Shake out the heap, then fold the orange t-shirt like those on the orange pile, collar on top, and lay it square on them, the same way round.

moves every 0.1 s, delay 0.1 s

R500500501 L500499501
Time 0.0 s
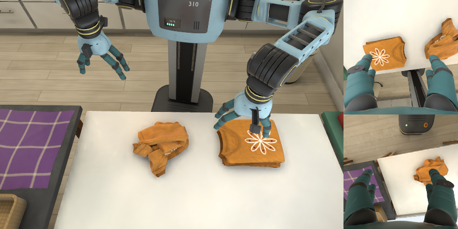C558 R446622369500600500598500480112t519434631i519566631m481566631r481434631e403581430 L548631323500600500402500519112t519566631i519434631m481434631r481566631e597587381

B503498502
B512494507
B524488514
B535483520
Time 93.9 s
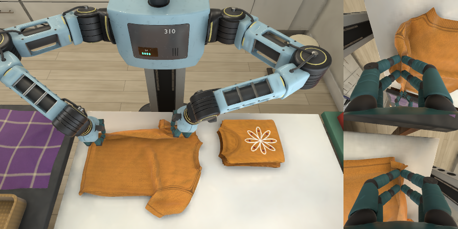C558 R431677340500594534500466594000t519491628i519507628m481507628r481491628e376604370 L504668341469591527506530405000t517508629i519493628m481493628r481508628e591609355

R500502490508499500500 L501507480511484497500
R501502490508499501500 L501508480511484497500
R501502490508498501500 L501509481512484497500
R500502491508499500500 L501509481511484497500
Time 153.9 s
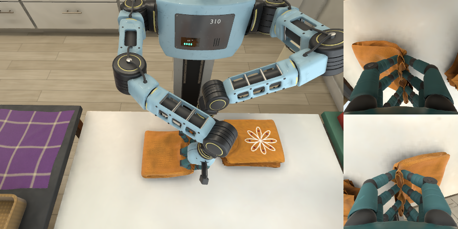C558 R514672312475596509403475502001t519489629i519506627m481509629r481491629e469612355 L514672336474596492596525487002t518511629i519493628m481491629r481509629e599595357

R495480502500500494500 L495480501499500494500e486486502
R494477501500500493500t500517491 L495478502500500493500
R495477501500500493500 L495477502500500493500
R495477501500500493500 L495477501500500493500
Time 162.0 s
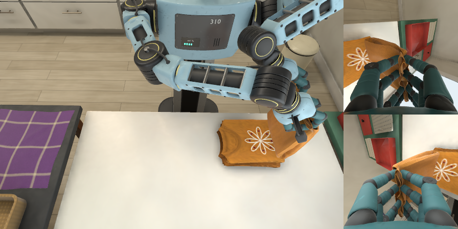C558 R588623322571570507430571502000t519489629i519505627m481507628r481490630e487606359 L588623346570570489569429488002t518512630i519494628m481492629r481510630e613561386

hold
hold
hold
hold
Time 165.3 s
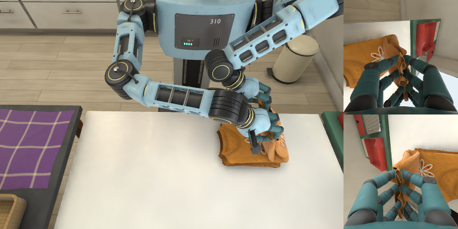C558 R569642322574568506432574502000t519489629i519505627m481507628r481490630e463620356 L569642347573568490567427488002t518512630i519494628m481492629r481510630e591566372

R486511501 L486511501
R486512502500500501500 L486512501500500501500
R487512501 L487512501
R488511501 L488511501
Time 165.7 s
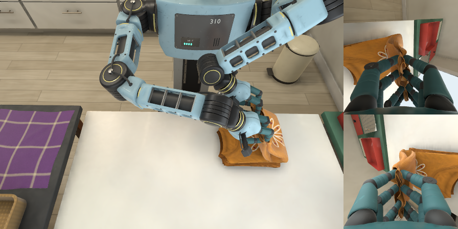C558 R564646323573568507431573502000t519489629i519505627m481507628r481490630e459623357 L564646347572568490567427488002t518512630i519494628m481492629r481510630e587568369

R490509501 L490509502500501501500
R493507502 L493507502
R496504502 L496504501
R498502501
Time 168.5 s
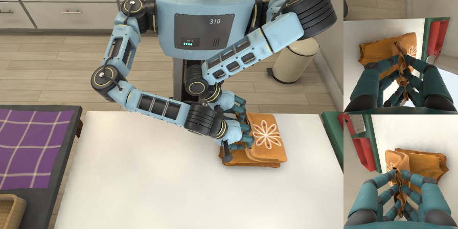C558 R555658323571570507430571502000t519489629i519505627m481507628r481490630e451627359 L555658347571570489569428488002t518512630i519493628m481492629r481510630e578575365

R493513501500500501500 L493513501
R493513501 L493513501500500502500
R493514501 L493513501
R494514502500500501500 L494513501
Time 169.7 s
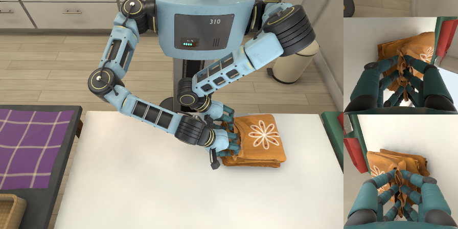C558 R550671323570571507429570502000t519489629i519505627m481507628r481490630e447633362 L549671347569571489570430488002t518512630i519493628m481492629r481510630e570584361

hold
hold
hold
R498499501500500501500 L499500501500500502500
R496499501500500502500 L497500501
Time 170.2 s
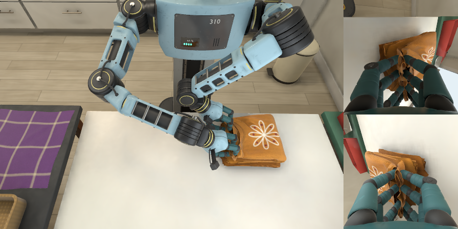C558 R549672323570571507429570502000t519489629i519505627m481507628r481490630e447633362 L549672347569572489571430488002t518512630i519493628m481492629r481510630e570584361

R495500501500500503500 L495500501500500503500
R495501501500500504500t500517491i500478486m500476485r500528482 L495501501500500503500i500508497m500510496r500488495
R495501501500500505500t500516492i500480488m500477487r500527484 L495501501500501505500t500494498i500506498m500508497r500490496
R495501501500500507500t500514494i500483491m500481490r500523487 L496501501501502507500m500507497r500491496
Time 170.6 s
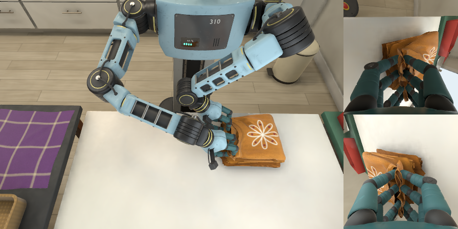C558 R547672323567574507426567502000t519489629i519505627m481507628r481490630e447632362 L547672347566574489573433488002t518512630i519493628m481492629r481510630e570584361

R496501501500500509500t500510496i500488494m500485493r500519490 L496500501502502509500t500496498i500503499m500505498r500494497
R496500501500500511500t500509497i500490496m500487494r500516492 L496501501502502511500t500501500i500496501m500497500r500501500
R495500501500500513500t500506498i500494498m500492497r500512495 L495501502502502512500t500504501i500492502m500493502r500505501
R494500501500500514500t500499500i500505502m500503501r500501499 L494501502502502513500t500507501i500490502m500490502r500508501
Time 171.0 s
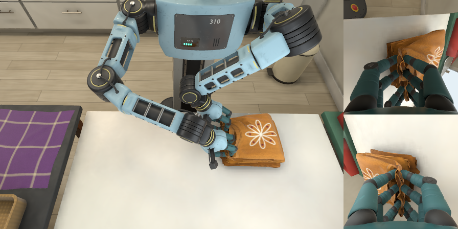C558 R545673323558581507418558502001t519488630i519505628m481507628r481490630e449628360 L545673347557582490580442484007t518513630i519489630m481490630r481511630e575583361

R493500501500500515500t500494501i500512503m500510502r500493500 L493500502502503514500t500507501i500491502
R492500501500500515500t500492501i500514503m500512502r500491501 L492500502502503514500i500494501m500494501r500506501
R491499501500500514500m500511502r500491501 L491499502501503514500t500502500m500497500
R490499501500500513500t500496501r500494501 L490499502501502513500i500498500m500497500
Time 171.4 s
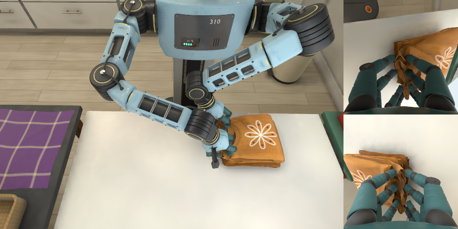C558 R542673323543590507410543503020t519482630i519517631m481518630r481483631e453623358 L542673348542590490588456480022t518520631i519481631m481482631r481519631e582582361

R489499501500500511500m500503501 L490499502501502511500
R488499501500500510500t500498500i500502500r500498500 L489500502501503510500t500501500i500498500m500498500r500502500
R488499502500500508500t500499500m500501500 L488500502501503508500
R488499502500500507500t500498500i500502500m500501500r500498500 L487499502501503507500t500502500i500498500m500498500r500503500
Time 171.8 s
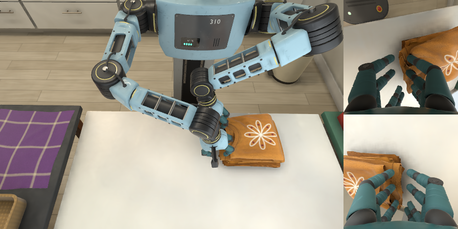C558 R538673323532594507405532503025t519479631i519520631m481521631r481480631e454620357 L538673348531595490592468477025t518520631i519479631m481480631r481520631e586582360

R488498502500500506500 L488498502501503506500
R487496501500500506500t500497500i500503500m500503500r500497500 L488496502501503506500t500503500i500498500m500497500r500503500
R487493501501500506500t500498500 L488494502501503506500i500498500
R487491501501500506500t500497500i500504500m500504500r500496500 L487491502501503506500t500504500i500496500m500496500r500503500
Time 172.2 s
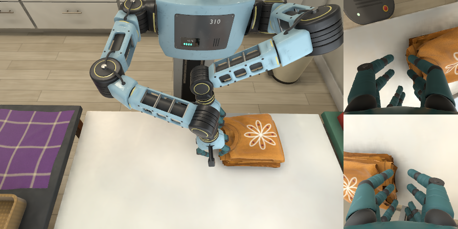C558 R534672323525596508403525503030t519477631i519523631m481523631r481477631e453618357 L534672348524597490593475473029t518523631i519477631m481477631r481523631e587582360

R487486501500500506500 L487486502501503505500
R486482501500500506500t500496500i500505500m500504500r500496500 L487481503501503505500t500504500i500495500m500496500r500504500
R486476502500500507500r500497500 L487476503501503506500
R487472502500500506500t500495500i500504500m500505500r500496500 L488472503500503506500t500504500i500496500m500496500r500505500
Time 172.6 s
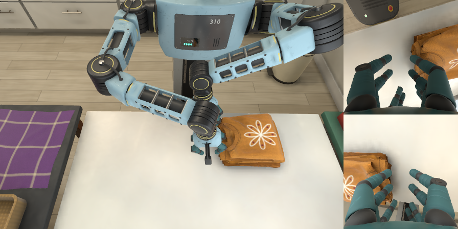C558 R529667324518598508402518503038t519473631i519527631m481527631r481473631e452614357 L529667349517598491593481470038t518527631i519473631m481473631r481526631e589581361

R490470502500499505500i500503500 L490471503500503505500
R491470501500500504500t500497500i500503500r500496500 L492471503500502503500t500503500i500497500m500496500r500504500
R493474501500500504500m500502500 L493475502501502503500
R495480501r500498500 L495480502501501503500e503492505
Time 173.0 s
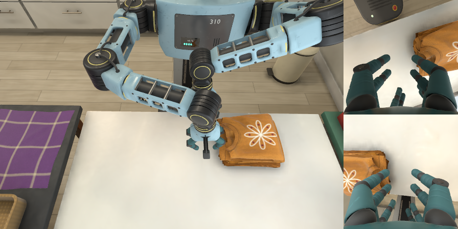C558 R525657324513599508401513503044t519470631i519530631m481530631r481470631e452609357 L526657350512599490593486467044t518530631i519470631m481470631r481530631e591578363

R497488501 L497488502e502495503
R499494501500500501500 L499494501
hold
hold
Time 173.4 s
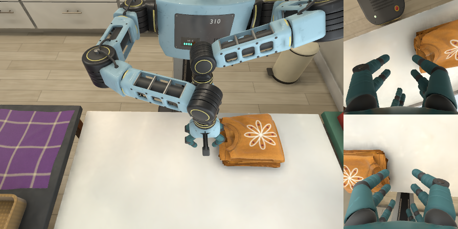C558 R524654324512599508401511503045t519469631i519531631m481531631r481469631e452607357 L525654350510599491593488467045t518531631i519469631m481469631r481531631e592576364

hold
R497496500500500501500t500498500i500502500m500502500r500498500 L502495502t500502500i500498500m500498500r500502500
R494491500500501502500t500494500i500506500m500506500r500494500 L505490503500500501500t500506500i500494500m500495500r500505500
R490484500500502503500 L509482505500501503500m500495500r500506500
R487479500501503504500t500495500i500505500m500505500r500495500 L513477506500501504500t500505500i500495500m500495500
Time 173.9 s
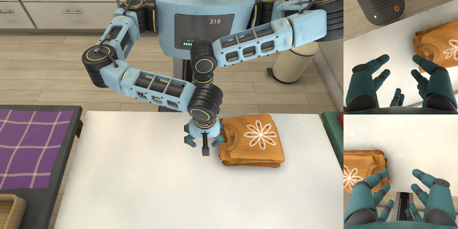C558 R523652323510599508401510503051t519466631i519533631m481533631r481466631e452606358 L526652350509599491593488466051t518534631i519467631m481467631r481533631e594575365

R483476500501504505500t500494500i500507500m500507500r500493500 L516472508500502505500t500506500i500493500m500493500r500507500
R480475500501505506500t500495500 L519471509500502505500
R477476502500505506500t500492500i500509500m500509500r500491500 L520473510500502505500t500508500i500491500m500491500r500509500
R476478503500505506500t500495500i500505500m500506500r500495500 L522475511500501504500t500505500i500494500m500494500r500506500
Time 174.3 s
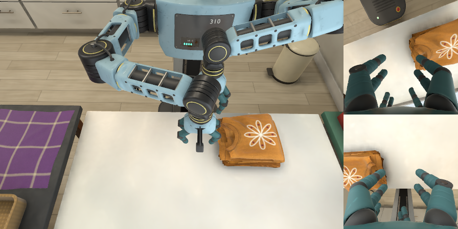C558 R517645323505600509400504508064t519460631i519540631m481540631r481460631e450602359 L531643353503600491593494464064t518540631i519460631m481460631r481540631e605573369

R475481505499505504500t500493500i500508500m500508500r500493500 L523478512500500503500t500507500i500492500m500492500r500508500
R474483506498505503500t500495500r500495500 L524479513500499501500t500506500i500494500m500494500
R472485508498505501500t500493500i500507500m500507500r500493500 L526481515501498500500t500507500i500493500m500493500r500507500
R470486508498505501500i500506500r500494500 L528482517501497500500t500506500i500494500m500494500r500506500
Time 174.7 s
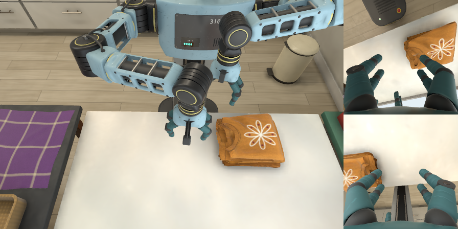C558 R509638325501600507401500514079t519452631i519547631m481548631r481453631e443599361 L539635356499600490593497464080t518548631i519452632m481452632r481548632e616572375

R469486509498506501500t500494500i500506500m500506500r500493500 L529483518501497500500t500505500i500494500m500494500r500506500
R468487509497506501500t500495500i500506500m500506500r500494500 L530484519500497500500t500506500i500493500m500493500r500507500
R468489510497506501500t500494500i500506500m500506500r500494500 L531486519500497499500
R467490510498505500500t500494500i500506500m500506500r500494500 L531488519500497499500t500506499i500493499m500493499r500507499
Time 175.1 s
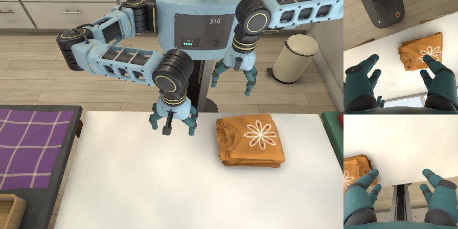C558 R498634327501600503402500521092t519445631i519554631m481554632r481446631e434598366 L549630362499600491595498467094t518555632i519445632m481445632r481555632e626574382

R467491510498505500500t500495500i500505500m500506500r500495500 L530489518501497499500
R467492510498506501500t500496500i500505500m500505500r500495500 L529491518501497499500t500505500i500495500m500495500r500505500
R468493511498506501500e476498519 L528492517501497500500i500497500m500497500r500503500
R468494512499507501500t500497500i500503500m500503500r500497500 L527494516500496500500t500503500i500497500m500497500r500503500
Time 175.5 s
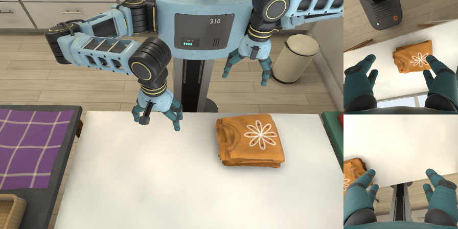C558 R487631330501600500404501528105t519439631i519560631m481561632r481440631e425598373 L559626368499600491596498471106t518561631i519439631m481439631r481561631e635578390

R469495514500507500500i500502500r500498500 L526494516500496500500
R469495516501507500500t500497500i500503500m500503500r500497500 L525495515500496499500t500502500i500497500m500498500r500502500
R469495518501507500500 L525495514501496499500i500498500r500502500
R469496520500507501500t500498500i500502500m500502500r500498500 L524496514501496499500t500502500i500498500m500498500r500502500
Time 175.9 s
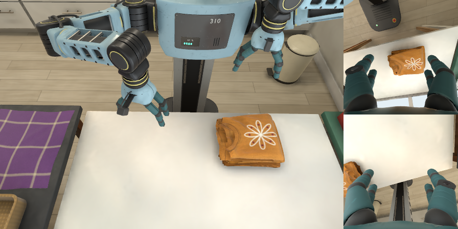C558 R476629335501600500406501535112t519436631i519564631m481564631r481436631e417598380 L568624373499600490597499475111t518564631i519436631m481436631r481564631e643583397

R471497520500506501500 L523497513
R473498520500506501500t500499500i500501500m500501500r500499500 L521498512500497500500t500501500i500499500m500498500r500502500
R478498517501505500500i500501500r500499500 L517499510i500499500r500501500
R483499513501504500500 L513499508500498500500
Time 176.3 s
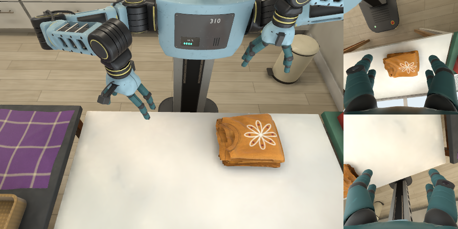C558 R466628342501600499409501542112t519434631i519565631m481566631r481435631e410600388 L576623377499600491598499479112t518565631i519434631m481434631r481566631e648590403

hold
R495500504 L503500502501499499500
L501500501
hold
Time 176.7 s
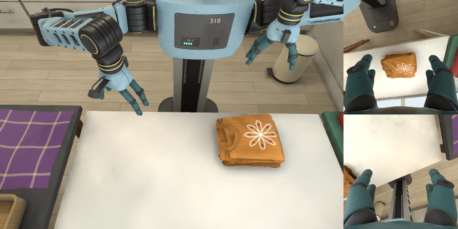C558 R463628344501600500411501545112t519434631i519566631m481566631r481434631e409601391 L579623378499600491598499480112t518566631i519434631m481434631r481566631e649591404

hold
hold
hold
hold
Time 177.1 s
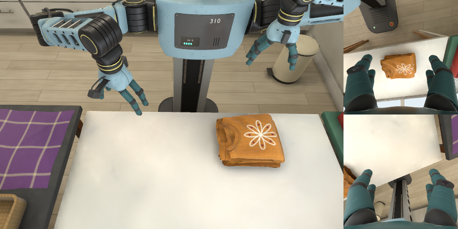C558 R463628344501600500411501545112t519434631i519566631m481566631r481434631e409601391 L579623378500600491598499480112t518566631i519434631m481434631r481566631e648591404

hold
hold
hold
hold
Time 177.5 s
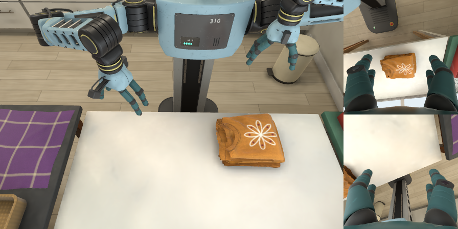C558 R463628344501600500411500545112t519434631i519566631m481566631r481434631e409601391 L579623378500600491598499480112t518566631i519434631m481434631r481566631e648591404

done
